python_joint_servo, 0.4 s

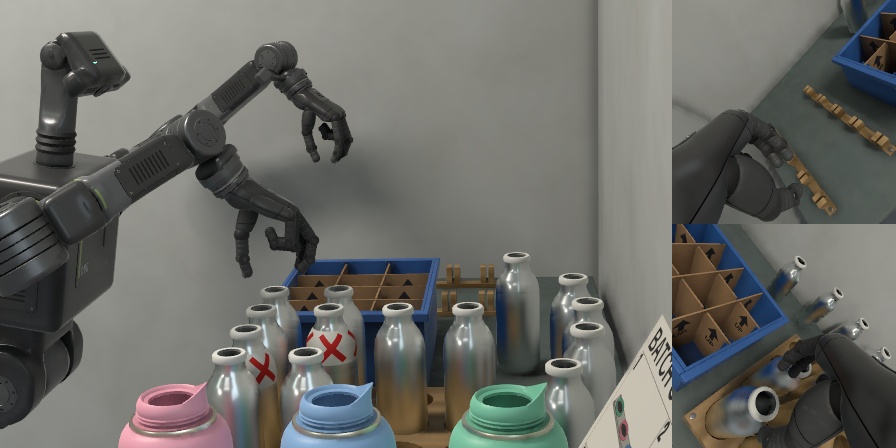R joints 122 65 -84 121 -91 76 -143, 464 -217 995, 0 0 -100, 93 38 0, 63, tips 15 8 124, 24 86 126, 6 86 125, -10 40 66, -21 39 59. L joints 139 83 -92 99 99 -87 3, 449 441 1054, 0 0 -100, -97 26 0, 26, tips 15 -27 124, 21 -68 126, 4 -67 125, -9 -33 67, -20 -33 62. Torso joints 170. Base. Camera 778 -1748 1384, -14 97 -21, 99 13 -5
right.servo_j([2.123, 1.128, -1.472, 2.104, -1.587, 1.329, -2.501])
right.gripper.move(0.063)
right.move_thumb(0.015, 0.008, 0.124)
right.move_index(0.024, 0.086, 0.126)
right.move_middle(0.006, 0.086, 0.125)
right.move_ring(-0.010, 0.040, 0.066)
right.move_little(-0.021, 0.039, 0.059)
left.servo_j([2.420, 1.445, -1.612, 1.721, 1.730, -1.521, 0.059])
left.gripper.move(0.026)
left.move_thumb(0.015, -0.027, 0.124)
left.move_index(0.021, -0.068, 0.126)
left.move_middle(0.004, -0.067, 0.125)
left.move_ring(-0.009, -0.033, 0.067)
left.move_little(-0.020, -0.033, 0.062)
torso.move(0.170)
base.move(0.000, 0.000, 0.000)

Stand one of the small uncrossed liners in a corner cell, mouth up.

right.servo_j([2.027, 1.163, -1.509, 2.161, -1.691, 1.244, -2.476])
right.gripper.move(0.050)
right.move_thumb(0.015, 0.015, 0.124)
right.move_index(0.024, 0.078, 0.126)
right.move_middle(0.006, 0.078, 0.125)
right.move_little(-0.021, 0.039, 0.060)
left.gripper.move(0.025)
left.move_thumb(0.016, -0.028, 0.124)
left.move_middle(0.004, -0.066, 0.124)
left.move_ring(-0.010, -0.033, 0.068)
left.move_little(-0.020, -0.034, 0.063)
